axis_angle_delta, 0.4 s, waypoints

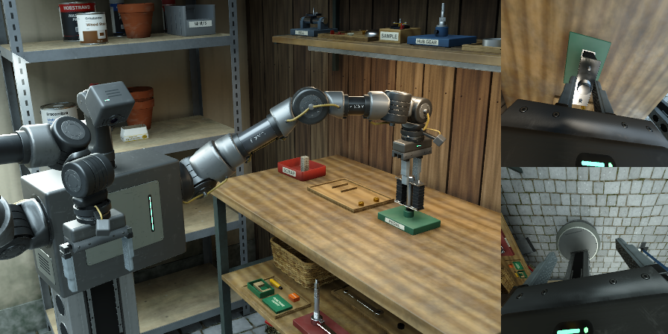R 351 -163 155, 0 0 -100, 0 -100 0, 110. L 436 770 142, 0 0 -100, -19 -98 0, 30. Base. Camera 1298 -552 679, -73 61 -30, 65 76 -4

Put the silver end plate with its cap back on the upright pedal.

right position: -0.1 -0.1 0.0
left position: 0.0 -0.1 -0.2; rotation: -0.42 -0.49 0.76 0.7; gripper: 4.2
